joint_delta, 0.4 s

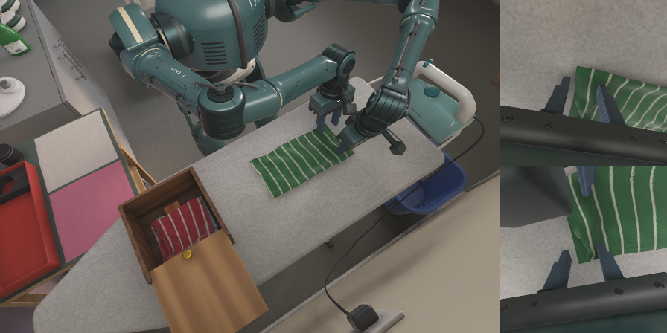R joints 97 -11 -98 87 -92 83 -81, 370 141 152, 16 -2 -99, -3 -100 2, 40. L joints 101 33 -108 93 107 -82 -125, 456 143 150, -16 -1 -99, -3 -100 2, 41. Torso joints 356. Base. Camera 660 -255 813, -40 19 -90, 52 85 -6

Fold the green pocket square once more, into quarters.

R482495485484490486487500 L482501493493483512501500 B500500500
